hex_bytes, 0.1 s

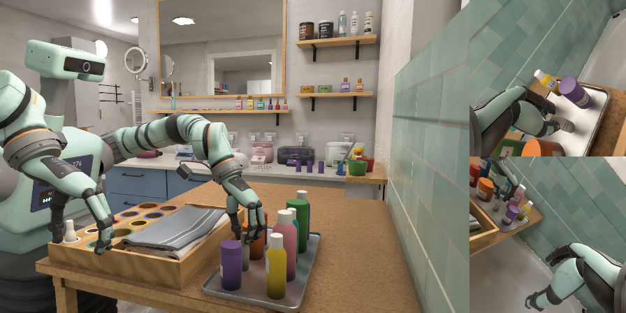R -205 165 407, 0 100 0, 94 0 -33, 66, tips 13 0 104, 18 78 105, 3 78 105. L 17 234 590, 0 100 0, -77 0 64, 11, tips 12 -27 105, 18 -51 105, 4 -51 105. Base. Camera 307, 0 14 99, 100 0 0

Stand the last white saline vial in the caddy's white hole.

8008008008008008002EA800800800800800800800800800800800800800800800FFF7FC80C801800800800800812801800800800
